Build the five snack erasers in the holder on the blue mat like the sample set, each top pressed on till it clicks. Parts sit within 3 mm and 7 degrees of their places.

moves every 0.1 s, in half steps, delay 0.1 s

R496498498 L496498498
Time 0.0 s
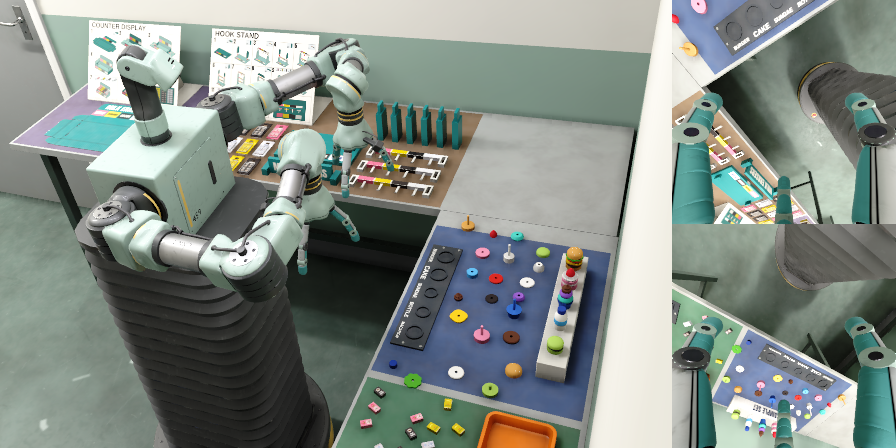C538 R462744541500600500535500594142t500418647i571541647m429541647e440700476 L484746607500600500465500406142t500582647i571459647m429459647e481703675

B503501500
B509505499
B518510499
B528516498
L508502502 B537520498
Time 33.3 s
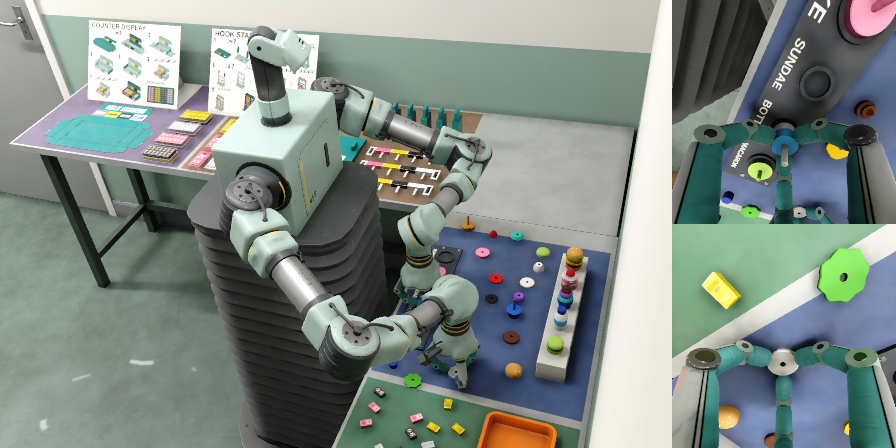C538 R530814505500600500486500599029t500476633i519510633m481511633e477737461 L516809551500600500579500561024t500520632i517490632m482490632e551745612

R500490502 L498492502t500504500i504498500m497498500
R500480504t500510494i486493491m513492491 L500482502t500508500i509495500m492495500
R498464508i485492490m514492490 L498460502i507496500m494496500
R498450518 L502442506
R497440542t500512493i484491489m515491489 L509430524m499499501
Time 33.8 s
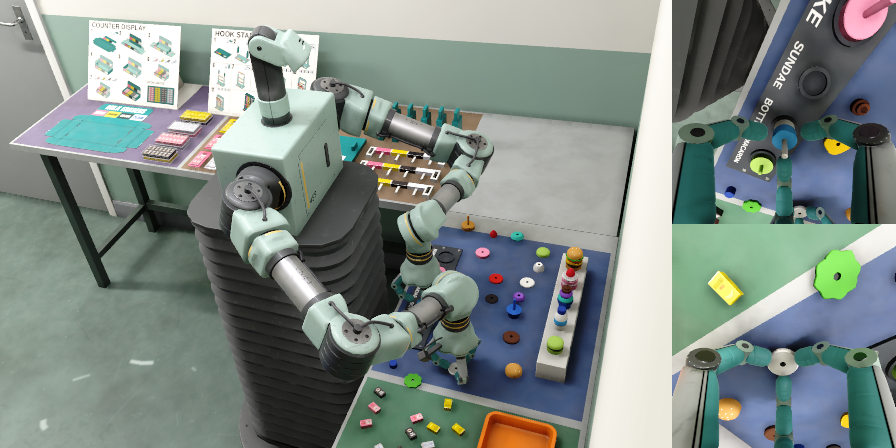C538 R530811505500600500486500599029t500476633i519510633m481511633e478736461 L516805552500600500579500561042t500529632i525486632m475486632e552743611

R498438570 L523434553t500501501
R497444598i483491487m516490488 L542454589
R499454618t500513492i482490487m517490487 L557476620
R499466628 L564492638
R497476634 L566496640
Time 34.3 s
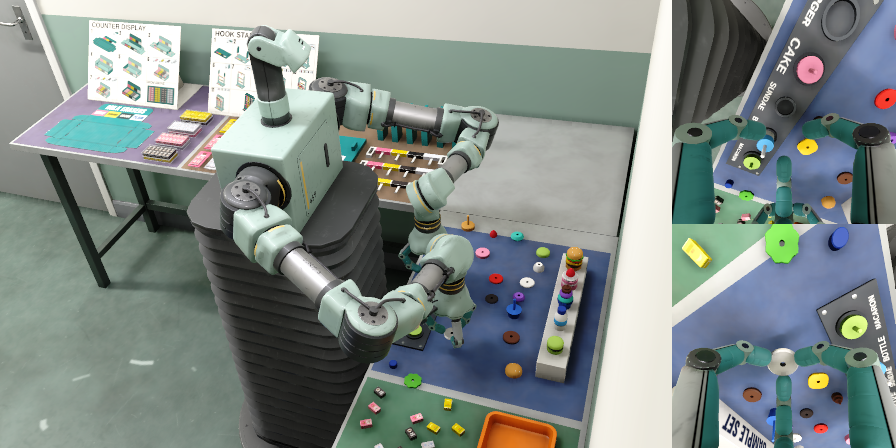C538 R530799523500600500486500599029t500477633i519510633m481511632e486731466 L524795567500600500579500561044t500530633i526485632m474485633e557734625

R497482632 L564498640
R495486632 L564498638
R495488632 L564498638
R495492632 L564500636
R497494626 L561504630e442468643
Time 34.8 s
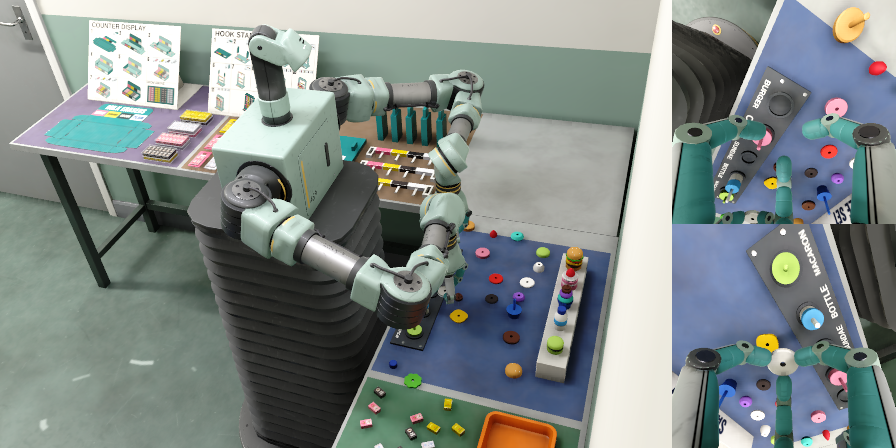C538 R529796553500600500486500599029t500477633i519510633m481511632e503733485 L539794598500600500579500561044t500530633i526485632m474485633e554729663

R495496616 L557506622e439472622
R495498600 L549510605e443478597
R496498584 L542514587e452484573
R496500566m516489488 L530520565
R497500552 L523524547
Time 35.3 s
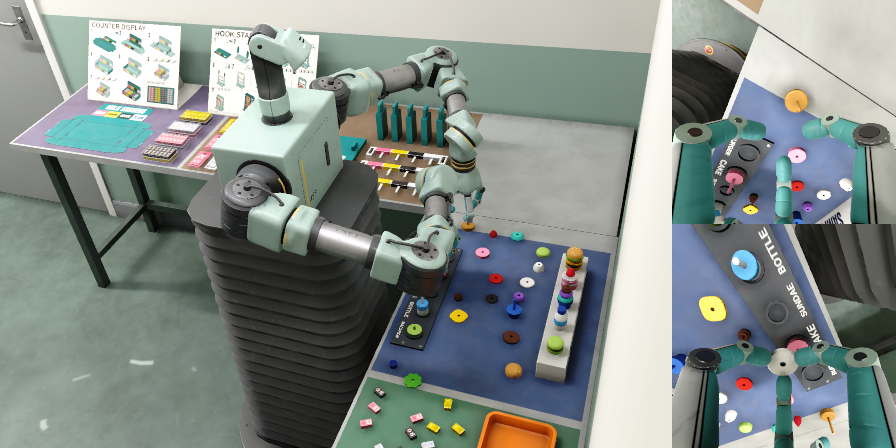C538 R529796577500600500486500599029t500477633i519510633m481511632e512735507 L551797623500600500579500561044t500530633i526485632m474485633e541723690

R497502534 L511522526
R497502520 L504518512
R498502508 L500508502
hold
hold
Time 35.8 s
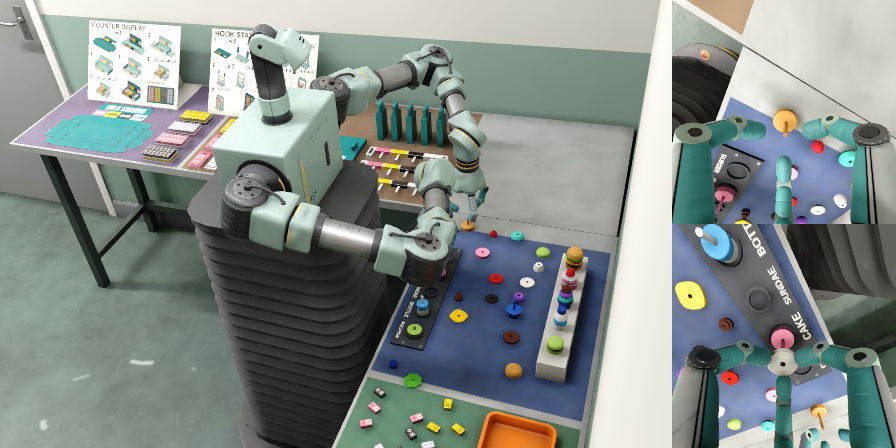C538 R529797583500600500486500599029t500476633i519510633m481511632e514736514 L554802628500600500579500561044t500530633i526485632m474485633e538724694

hold
hold
hold
R496496498 L496496498
R496498496 L496496496
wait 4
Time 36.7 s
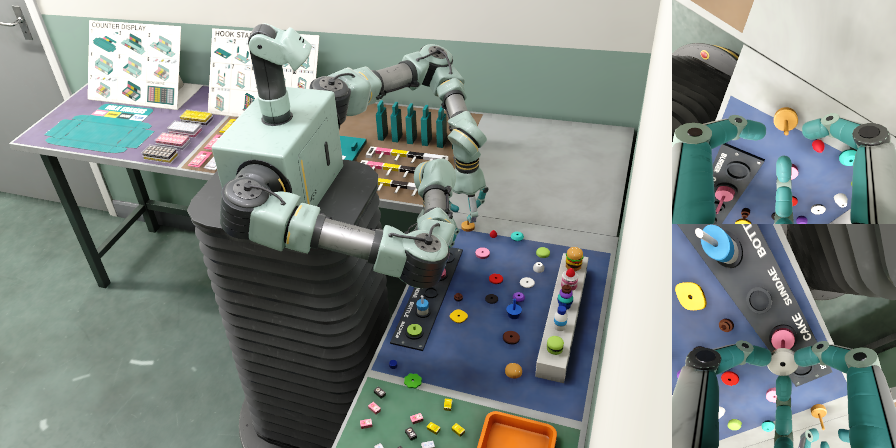C538 R529797583500600500486500599029t500476633i519510633m481511632e514737514 L554802628500600500579500561044t500530633i526485632m474485633e538724694

R498502500 L498508498
R498510500 L498520498
R498520500 L498534498
R498526498 L500542500
R498524498 L498542500
R498520498 L498536500
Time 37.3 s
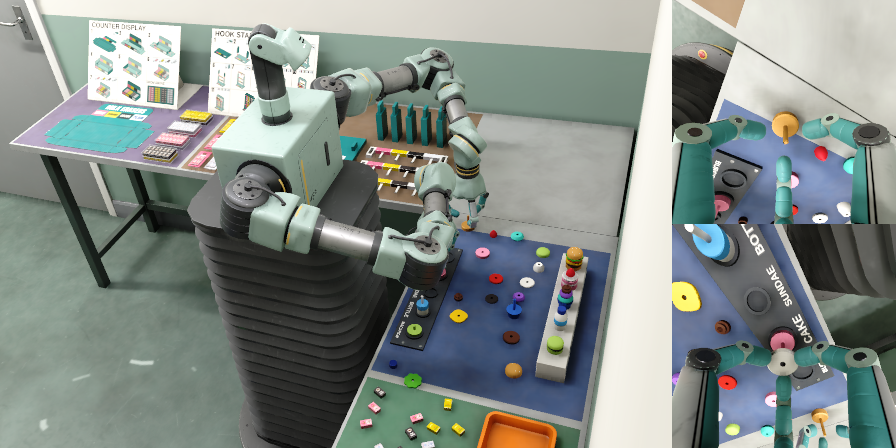C538 R529800583500600500486500599029t500476633i519510633m481511632e513739514 L554807628500600500579500561044t500530633i526485632m474485633e538726693

R498514500 L496524498
R498508500 L498514498
hold
L498500500
hold
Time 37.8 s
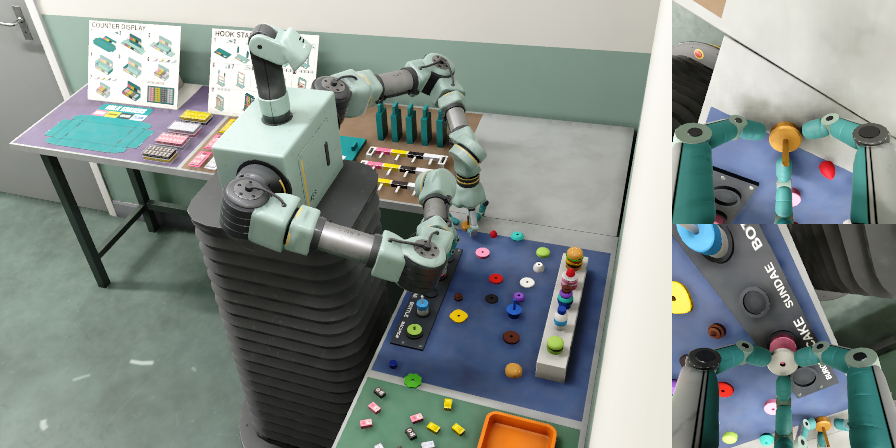C538 R529804583500600500486500599029t500476633i519510633m481511632e513741514 L554813628500600500579500561044t500530633i526485632m474485633e539729691

hold
R498508498 Lt500494500i496502501m505503500
R498518498
R496526498 Lt500495500i496502501m505503500
R496526500 Lt500496500i495503500m505503500
R496520500 Li495503500m505503500
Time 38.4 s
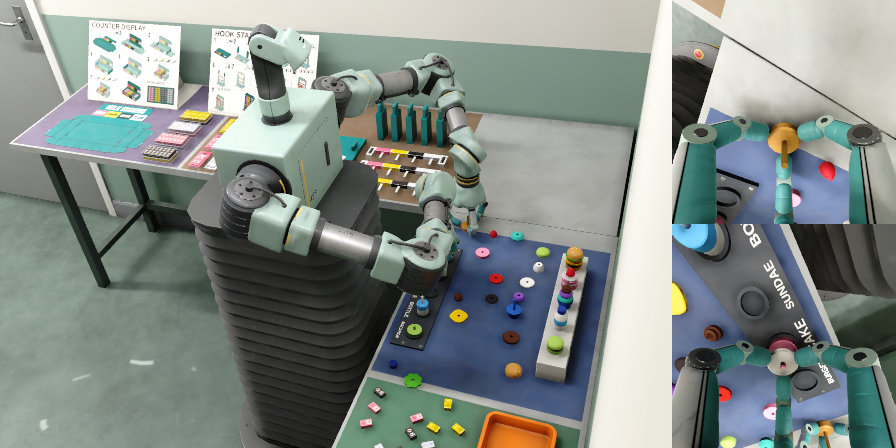C538 R529806583500600500486500599029t500476633i519510633m481511632e512743515 L554813628500600500579500561034t500525633i522487633m478488633e538729692

R498512500m516488489 Lt500502499i495503499m500500499
Lt500498497i495503496m506503496
hold
Lt500496499i497502498m506503498
Lt500495498i496503498m506504497
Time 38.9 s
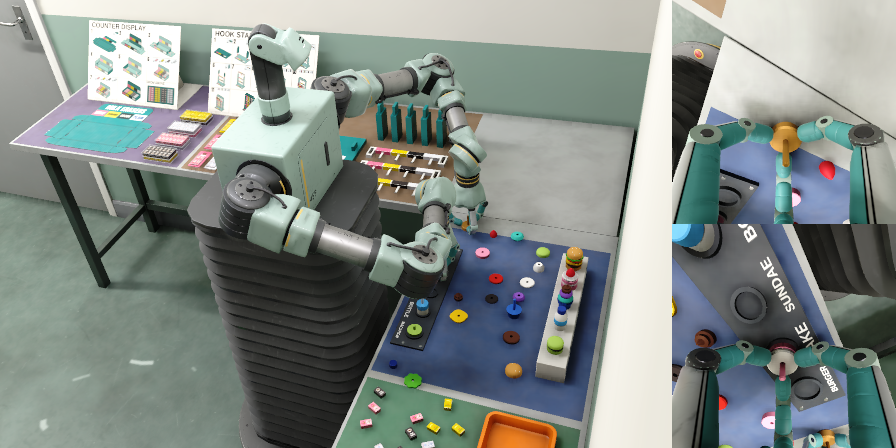C538 R529809583500600500486500599029t500476633i518510633m480510633e511745515 L554813628500600500579500561030t500525632i519489632m481488632e538729692

Li495503498m506505497
Lt500494498i494504497m507506496
Li493504496
Rt500510494i487491491m513491491 Lt500493497m508507495
Rt500504498i495497497m505497497 Li492505495m509508494
R498498498500498500500t500499500i501500500m499500500 Lt500492496i491506495
Rt500498500i502501500m498501500 Lt500491496i491506494m510509493
R498498498500500500500t500496500i503502500m497502500
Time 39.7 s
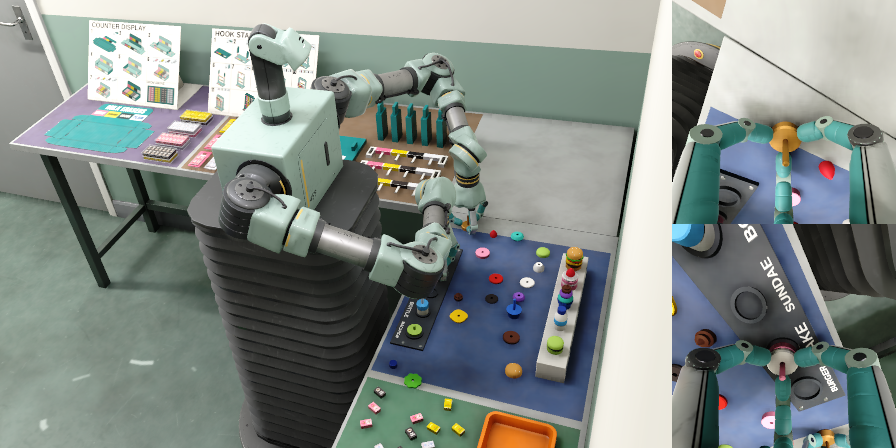C538 R529809583500600500486500599029t500476633i518510633m480510633e511745515 L554813628500600500579500561030t500524632i518489632m481488633e538729692

R498492500t500494500i506504500m494504500 L498494498t500490495i490507493m511510492
R498482500t500496500 L496486498
R498464500t500499500m497503500 L494472494t500489494i488508492m513511491
R500448496i502501500 L488462486i489507493m512510491
R519440480 L477458465
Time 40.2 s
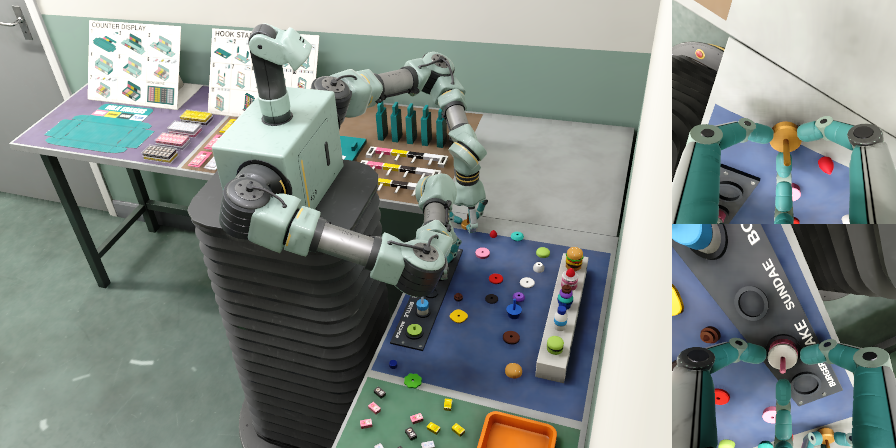C538 R529806583500600500486500599042t500471633i524514633m474514633e512743515 L554810627500600500579500561029t500525633i518489632m481489633e538729692

R541444461 L463460447
R570462438 L454466429e537504449
R586484424 L448476419e544510433
R592502420 L448484417e544516425
R588512424 L448490421e540520423
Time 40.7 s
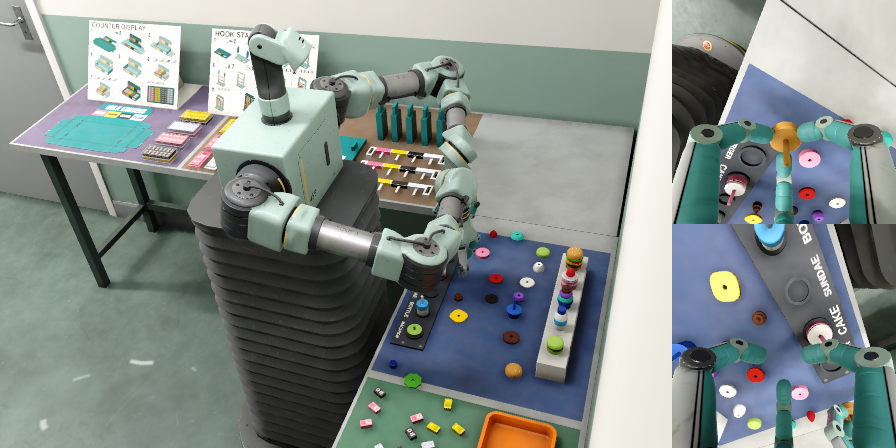C538 R542798572500600500486500599043t500471633i525514633m474515633e513735509 L545803614500600500579500561029t500524633i518489632m481489633e544728684

R576520434 L454494431e534518429
R561526446 L458498441i490508493m512511491
R541532463 L467500453
R525534477 L473500463
R510528488 L483502478
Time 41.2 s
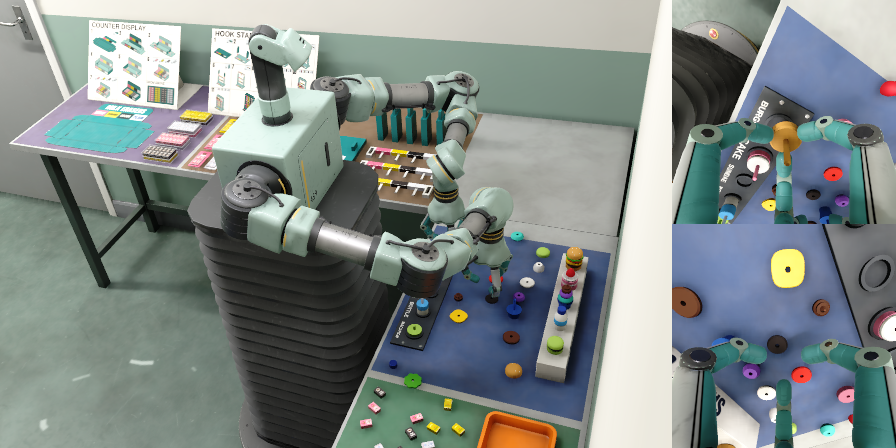C538 R557804560499600500486500599043t500471633i525514633m474515633e512735506 L537803600500600500579500561029t500525633i518489632m480490633e552732668

R504518494 L488502486
L494502494
hold
hold
hold
R498508500t500503499i498499499m503498498 L500508500
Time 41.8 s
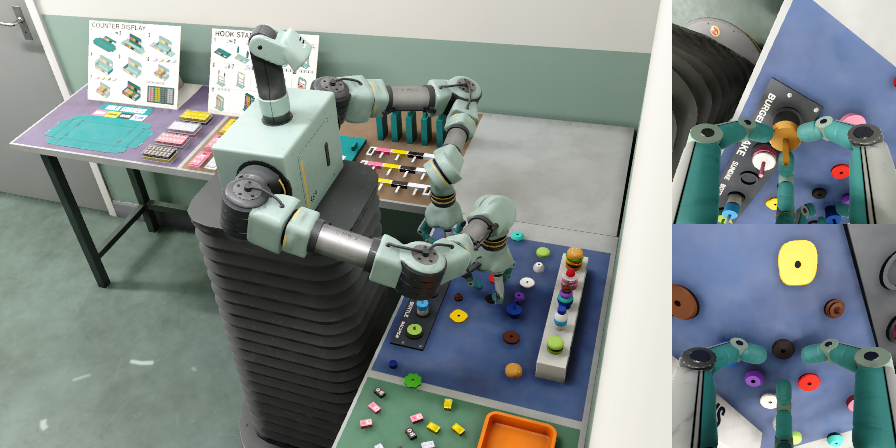C538 R558807559500600500486500599043t500471633i525514633m474515633e512737506 L535804598500600500579500561029t500524633i519490633m480491633e553734664

R498520500t500505498i494497497m507496497 L500520500
R498532500t500502499i497499499m503498499 L500530500
R498532500t500504499i494497498m505497498 L498532498
R496524500t500498501i502501502m498501502 L498526498
R496516500t500498501 L498516498
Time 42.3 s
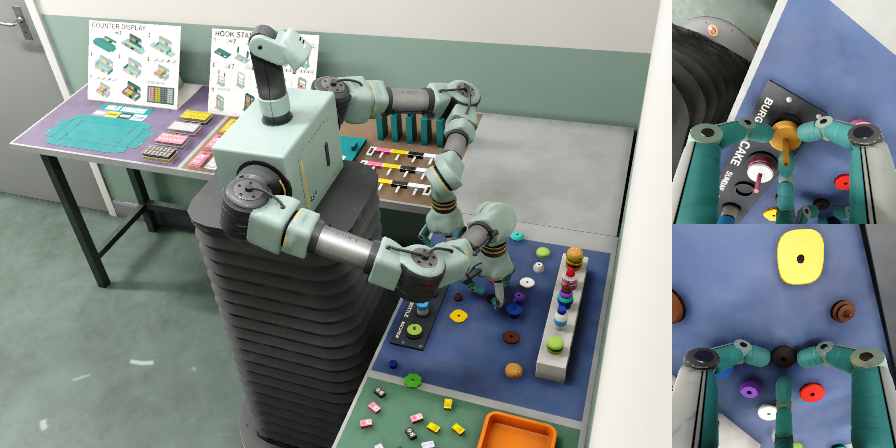C538 R558813559500600500486500599031t500476631i520512631m480511631e511740508 L535809598500600500579500561029t500524633i519490633m480491633e552737664

Li489508493m513507492
hold
Rm499501500
hold
hold
Rt500506500i496497500m505497500 L498498500
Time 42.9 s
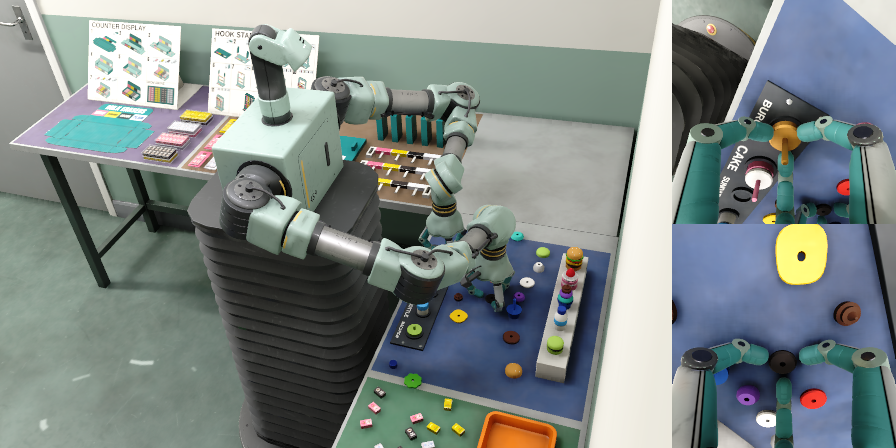C538 R558814559500600500486500599038t500473632i523513633m477514633e511742508 L535811598500600500579500561029t500524633i520490633m480491633e551738664

L498500500
Ri495497500
Rt500503500i495498500m505497500
Ri495498500m505497500 Lt500488493i487509491m514508491
Rt500503500i495497500m505497500 Li487508491m513508491
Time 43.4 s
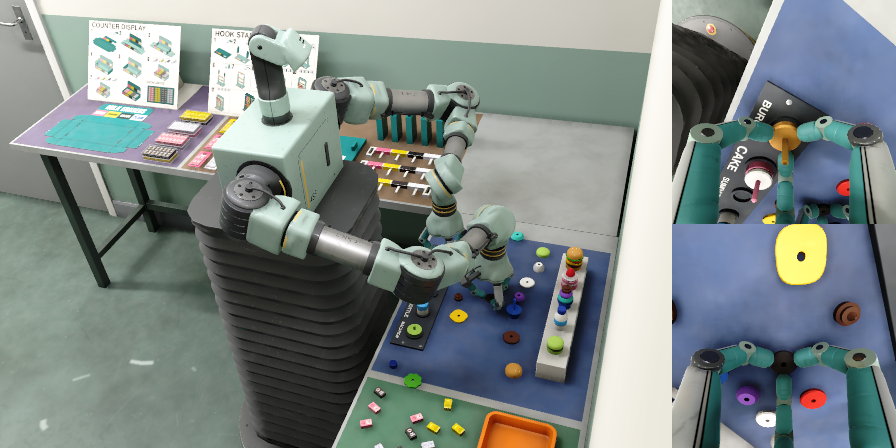C538 R558814559500600500486500599024t500479633i517510633m483510633e511742508 L535811598500600500579500561029t500524633i520490633m480491632e551738664

Rt500501498i496498497m504498497 Lt500487492i486509490m515509490
Rt500506495i489494492m510494492 Lt500488493i487508491m513508491
Rt500511492i483491486m516491486 Lt500487492i486509490m515509490
Rt500513492i481490486m518490486 Lt500489494i488508492m512507492
R498490500 Lt500496498i496503498m504503498
